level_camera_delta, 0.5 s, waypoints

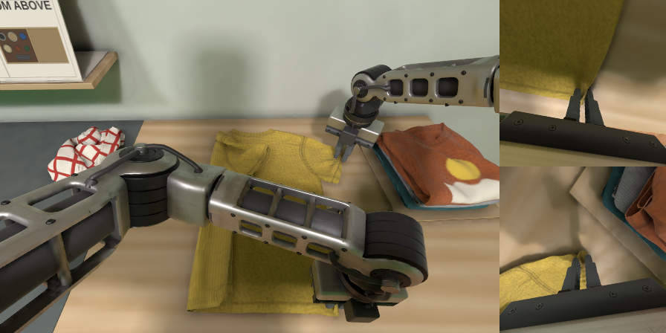R 240 453 451, 0 100 6, 84 3 -55, 11. L 144 453 107, -1 100 0, 100 1 -3, 10. Base. Head 0 48. Camera 1268, 0 74 67, 100 0 0

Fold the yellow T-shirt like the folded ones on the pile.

R500504500500500500493 L500503500501500499493 B500500500 E497496
